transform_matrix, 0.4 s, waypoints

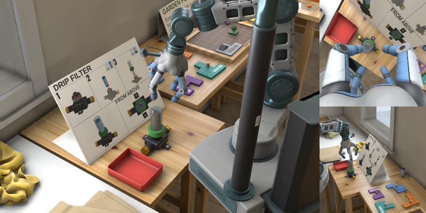R 353 152 217, 12 16 -98, 26 -96 -13, 75, tips 0 -47 157, 48 0 158, 0 47 157, -47 0 158. Base. Camera -688 839 1099, 67 -43 -61, -54 -84 0
matrix: 0.957 0.263 0.120 0.353 0.243 -0.956 0.163 0.152 0.157 -0.127 -0.979 0.217; gripper: 0.075; thumb: 0.000 -0.047 0.157; index: 0.048 0.000 0.158; middle: 0.000 0.047 0.157; ring: -0.047 0.000 0.158
base: 0.000 0.000 0.000

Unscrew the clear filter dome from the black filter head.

matrix: 1.000 0.019 0.002 0.348 0.019 -1.000 0.002 0.188 0.002 -0.002 -1.000 0.191; gripper: 0.076; middle: 0.000 0.047 0.158; ring: -0.048 0.000 0.158
